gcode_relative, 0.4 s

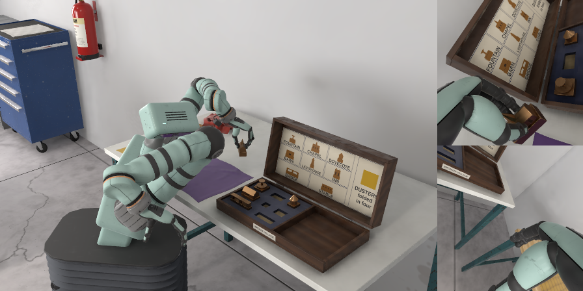R 259 -389 186, 0 0 -100, 100 0 0, 81, tips 13 -10 103, 18 89 104, 3 90 105. L 430 217 171, -1 1 -100, -99 -17 0, 16, tips 14 -23 105, 19 -51 106, 4 -52 105. Base. Camera 519 -1407 953, -10 90 -43, 99 10 -3

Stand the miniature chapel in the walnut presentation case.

T1 G91 G1 X-0.1 Y-0.7 Z-0.2
T2 G91 G1 X33.6 Y-63.2 Z-10.7 A-0.4 B0.3 C11.5 S1.1
